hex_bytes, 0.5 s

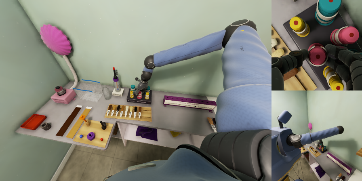R 35 637 619, -18 96 20, 69 -2 72, 34, tips 0 -29 176, 15 27 178, -15 28 177. Head -19 44. Camera 755, 0 70 71, 100 0 0

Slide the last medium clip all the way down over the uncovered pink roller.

7E17F688E800800800E09800800800800800800800800800800800
